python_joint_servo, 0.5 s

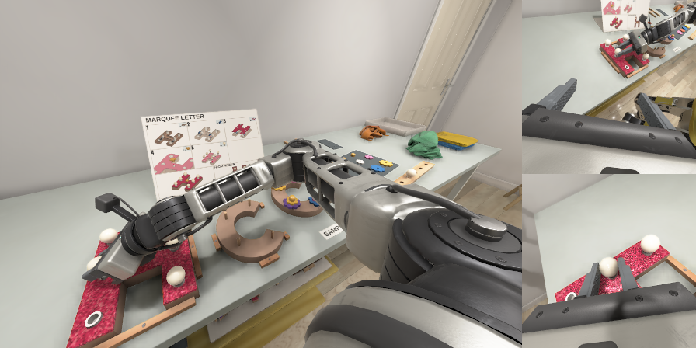R joints 80 37 -95 116 -143 40 52, 473 28 67, 53 64 -56, 77 -64 0, 31. L joints 5 58 40 117 -66 97 -30, 348 326 221, 41 -72 -56, -87 -50 0, 110. Torso joints 286. Base. Head -44 32. Camera 104 -63 402, 61 -59 -52, -70 -72 0
right.servo_j([1.404, 0.639, -1.653, 2.029, -2.487, 0.690, 0.902])
right.gripper.move(0.031)
left.servo_j([0.092, 1.009, 0.699, 2.044, -1.159, 1.698, -0.516])
left.gripper.move(0.110)
torso.move(0.286)
base.move(0.000, 0.000, 0.000)
head.move(-0.770, 0.550)

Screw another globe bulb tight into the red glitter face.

right.servo_j([1.415, 0.633, -1.670, 2.021, -2.477, 0.687, 0.898])
right.gripper.move(0.043)
left.servo_j([0.088, 1.004, 0.700, 2.045, -1.163, 1.699, -0.519])
torso.move(0.288)
head.move(-0.772, 0.550)
